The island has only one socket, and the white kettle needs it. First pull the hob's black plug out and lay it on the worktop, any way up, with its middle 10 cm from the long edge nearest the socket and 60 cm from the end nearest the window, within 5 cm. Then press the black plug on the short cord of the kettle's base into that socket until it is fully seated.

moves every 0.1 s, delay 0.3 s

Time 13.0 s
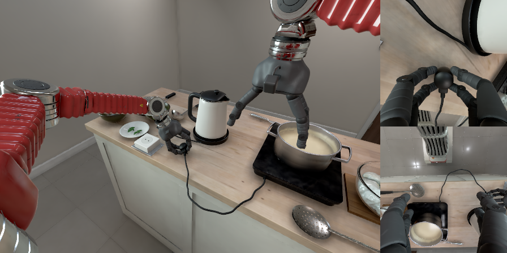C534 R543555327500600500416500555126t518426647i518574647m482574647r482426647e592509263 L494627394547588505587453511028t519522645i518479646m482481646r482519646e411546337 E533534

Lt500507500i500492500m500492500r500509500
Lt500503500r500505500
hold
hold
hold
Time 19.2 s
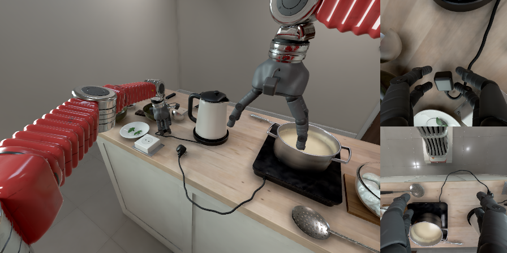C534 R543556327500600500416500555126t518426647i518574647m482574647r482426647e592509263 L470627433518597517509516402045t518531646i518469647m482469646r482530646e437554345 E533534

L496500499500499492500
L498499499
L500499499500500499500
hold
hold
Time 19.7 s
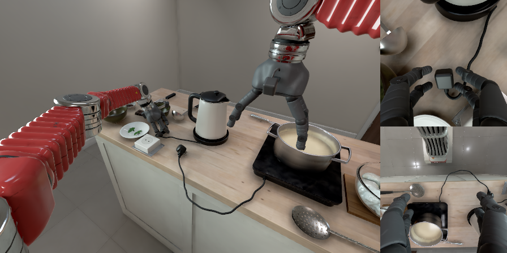C534 R543556327500600500416500555126t518426647i518574647m482574647r482426647e592509263 L468628433538591518515513402045t518531646i518469647m482469646r482531646e431557343 E533534

L498500499499498497500
L497501498498496494500
L497500498499496495500
L499498499
hold
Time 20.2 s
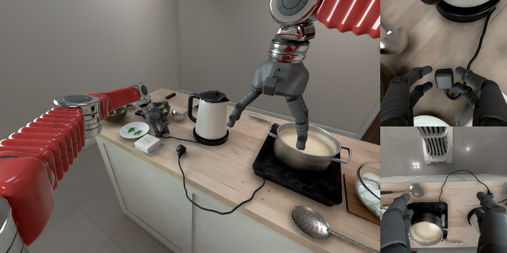C534 R543556327500600500416500555126t518426647i518574647m482574647r482426647e592509263 L468629433540590518517512402045t518531646i518469647m482469646r482531646e430558343 E533534

hold
Lt500499500i500502500m500501500r500498500
L499498498t500496500i500505500m500504500r500495500
Li500505500
L499498498t500496500i500505500m500504500r500495500
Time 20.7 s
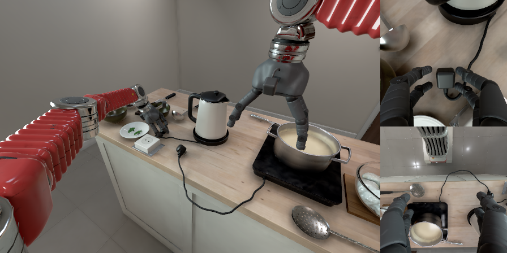C534 R543556327500600500416500555126t518426647i518574647m482574647r482426647e592509263 L467629433543588519520511403045t518531646i518469647m482469646r482531646e429558342 E533534

Lt500496500i500505500m500504500r500495500
Lt500496500i500505500m500504500r500501500
Lt500496500i500500499m500504500r500501500
Lt500501500i500500499m500504500
Lm500504501
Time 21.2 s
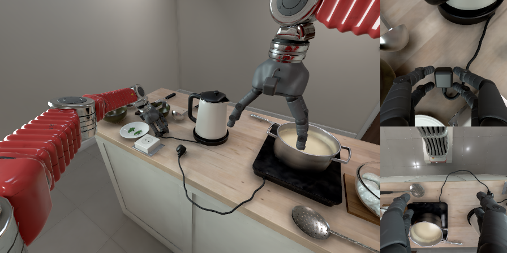C534 R543556327500600500416500555126t518426647i518574647m482574647r482426647e592509263 L467629432543588519520511403034t518525646i518475647m482475646r482526647e428558342 E533534

Lt500493498i500511497m500509497r500489497
Lt500478492i500530488m500527488r500470488
Lt500467484i500544476m500542475r500455476
Lt500464481i500547471m500545471r500452471
Li500547472r500453473
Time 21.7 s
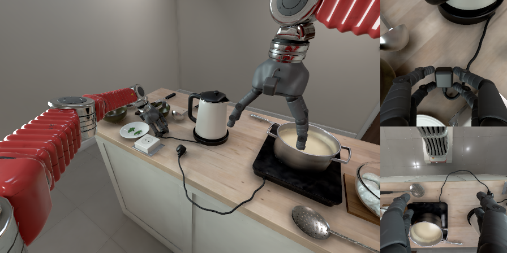C534 R543556327500600500416500555126t518426647i518574647m482574647r482426647e592509263 L467629432543588519520511403032t518524646i518476646m482479646r482526646e428558342 E533534

Lt500471487i500541479m500538479r500460480
Lt500476490i500535484m500532484r500465485
hold
L500496499
L499489498
L498481497500499500500
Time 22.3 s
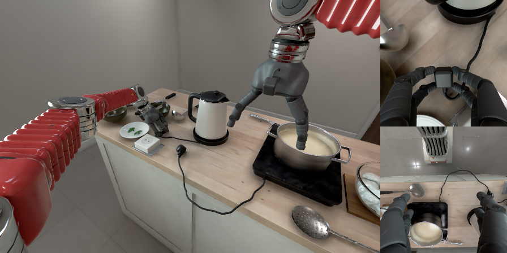C534 R543556327500600500416500555126t518426647i518574647m482574647r482426647e592509263 L467629432543588519520511403029t519522646i518477646m482480645r482524646e428558342 E533534

L497479496499491501500e481484497
L497482496498482502500t499474488i500538481m500535482r500463482e478478494
L497483495497474503500t499470486i500542478m500539478r500459478
L497483494497470504500t499466482i500547471m500544472r500453472
L496483493497468504500
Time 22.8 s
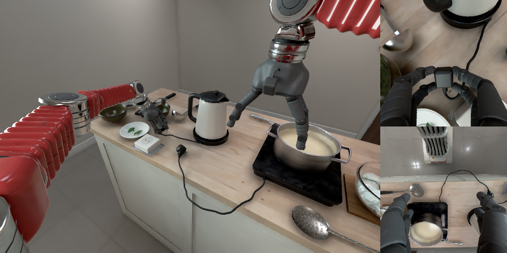C534 R543556327500600500416500555126t518426647i518574647m482574647r482426647e592509263 L467622431540589521529510405030t519522646i518477646m482480645r482525646e421551341 E533534

L496483494497467503500i500547472r500454473
L495486495496467503500
L495488496495466502500
L495490497494467501500
Re500500500 L494490498494467500500e515490505
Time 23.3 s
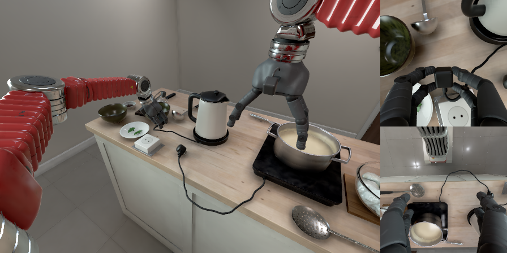C534 R543556327500600500416500555126t518426647i518574647m482574647r482426647e592509263 L464615429519593533574509433029t519522645i518477646m482480645r482524646e415542339 E533534

L493491498495466501500
L493491498495466501500
L493493498495467501500
L492494498495466500500
L493495497495467498500
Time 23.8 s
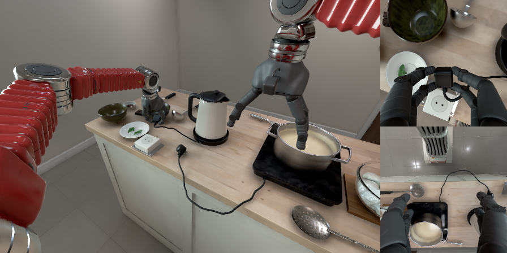C534 R543556327500600500416500555126t518426647i518574647m482574647r482426647e592509263 L460610428498596528599507486029t519522645i518477646m482480645r482524646e422538342 E533534

L493495496496467497500
L492496496496467497500
L492496496496467497500
L494497495496467496500
L493497494496467496500
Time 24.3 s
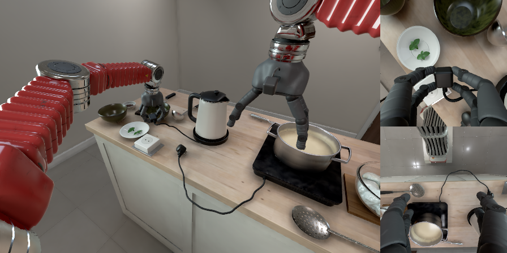C534 R543556327500600500416500555126t518426647i518574647m482574647r482426647e592509263 L456608426487598514589506545029t519522645i518477646m482480645r482524646e431538344 E533534

L493498493497467496500
L494498492498467496500
L496499490499467495500
L496499489500467495500
L496499488501466495500e476494495
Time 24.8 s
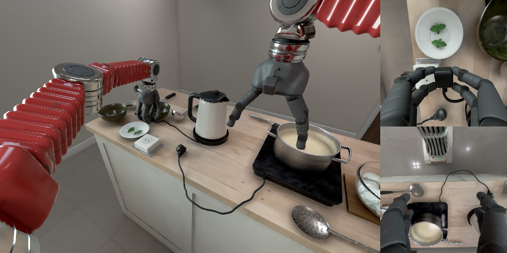C534 R543556327500600500416500555126t518426647i518574647m482574647r482426647e592509263 L453608423490600500548505587029t519522645i518477646m482480645r482524646e435540345 E533534

L497500488501467495500e474495493
L498500488500467494500e474497492
Re500500499 L498501487500466494500e474498491
L498499486501466495500
L498500483503466495500
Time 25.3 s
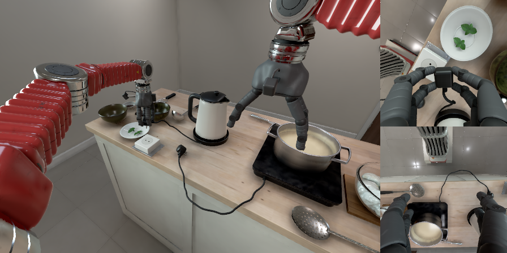C534 R543556328500600500416500555126t518426647i518574647m482574647r482426647e592510263 L452609418500600497492503600029t519522645i518477646m482480645r482524646e424539342 E533534

L499500482504467495500
L499501482503468496500
L500501486502475497500
L500500491502482498500
L499499495502489499500
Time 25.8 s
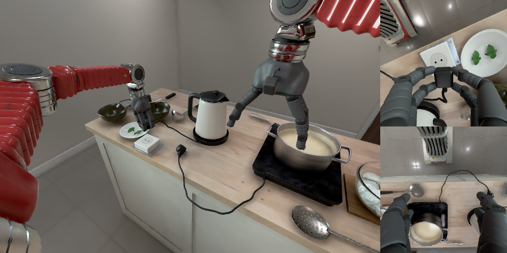C534 R543556327500600500416500555126t518426647i518574647m482574647r482426647e592509263 L452610410509599504437503578029t519522645i518477646m482480645r482524646e408538335 E533534

hold
hold
hold
hold
L499499499500499500500
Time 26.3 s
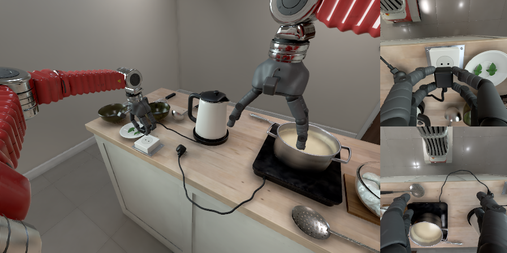C534 R543556327500600500416500555126t518426647i518574647m482574647r482426647e592509263 L452611407510599509421502562029t519522645i518477646m482480645r482524646e404538333 E533534

L498501499
L498503500
L499504500
L499504500499500500500
L499503499
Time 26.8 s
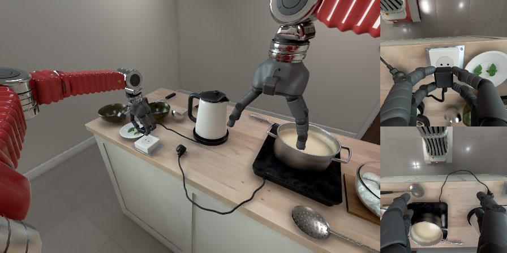C534 R543556327500600500416500555126t518426647i518574647m482574647r482426647e592509263 L452612407510599509421503561029t519522645i518477646m482480645r482524646e404538333 E533534

L499503499
L499503499500499501500
L499504500
L499503500
L499504500
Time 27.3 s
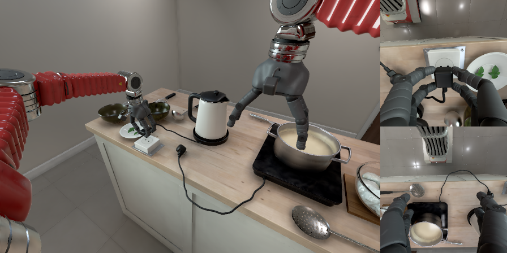C534 R543556327500600500416500555126t518426647i518574647m482574647r482426647e592509263 L452615407509599507421503561029t519522645i518477646m482480645r482524646e405539334 E533534

L499504499
L500504499
L500504499
L499504500
L499504500
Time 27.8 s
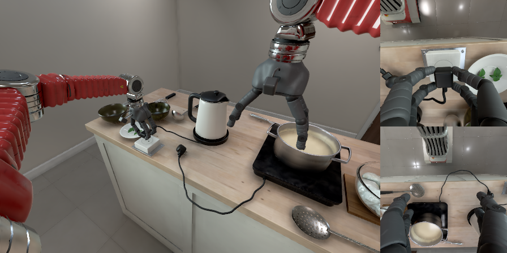C534 R543556327500600500416500555126t518426647i518574647m482574647r482426647e592509263 L452618407509599507421503561029t519522645i518477646m482480645r482524646e406540334 E533534

L499504499
L499505499
L498506499
L498506499
L498508499
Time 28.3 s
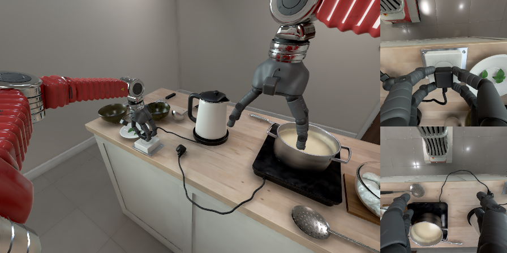C534 R543556327500600500416500555126t518426647i518574647m482574647r482426647e592509263 L452620407509599508421503561029t519522645i518477646m482480645r482524646e406541334 E533534

L498509499
L498508499499499500500
L498509499
L498511499
L498513499
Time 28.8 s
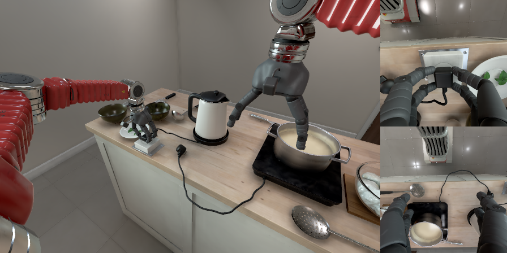C534 R543556328500600500416500555126t518426647i518574647m482574647r482426647e592509263 L452622408510599508421503561029t519522645i518477645m482480645r482524645e406542335 E533534

L498514499
L498516499e503502502
L498515499e503500501
L498518499
L498520499
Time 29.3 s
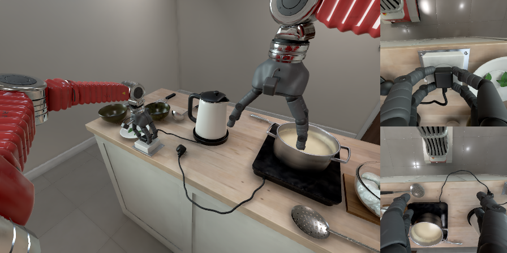C534 R543556328500600500416500555126t518426647i518574647m482574647r482426647e592509263 L452623408510599508421503561029t519521645i518476645m482480645r482523645e407542336 E533534

R499500503 L499501502500500500500
hold
L499501502
hold
hold
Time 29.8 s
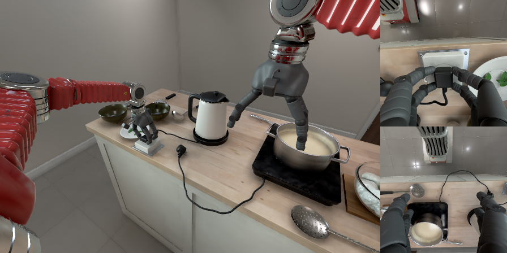C534 R543556328500600500416500555126t518426647i518574647m482574647r482426647e592509263 L452624407508599507421502562029t519521645i518476645m482480645r482523645e408541335 E533534

hold
L499499502
L499498502
L499497502
L499495502
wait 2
